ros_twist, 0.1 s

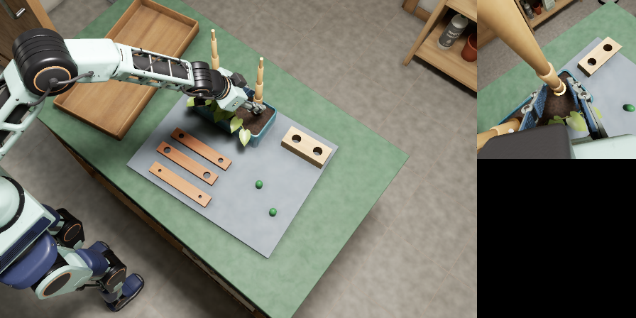R 701 -263 168, 54 -21 -82, -36 -93 0, 48. Base. Camera 181 -638 1276, 29 24 -93, 64 -76 0

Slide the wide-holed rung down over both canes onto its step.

twist: {linear: {x: -0.145, y: 0.047, z: 0.056}, angular: {x: -0.04, y: -0.04, z: -0.22}}
gripper: {position: 0.048}
cmd_vel: {linear: {x: 0.000, y: 0.000}, angular: {z: 0.00}}
